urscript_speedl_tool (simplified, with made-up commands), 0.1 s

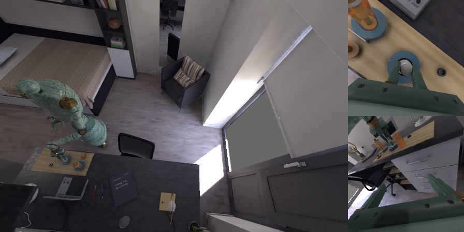R -1291 1661 730, 42 37 -83, -90 31 -32, 110. L -1067 1613 340, 14 90 -42, -94 -1 -34, 29. Base. Camera 2445, 9 85 51, 99 -11 0

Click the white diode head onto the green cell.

right: speedl(in_tool([0.000, 0.000, 0.000, 0.00, 0.00, 0.00]), a=5)
right: rq_move(0)
left: speedl(in_tool([0.003, 0.004, 0.006, 0.00, 0.00, 0.00]), a=5)
left: rq_move(139)
set_base([0.000, 0.000, 0.00])
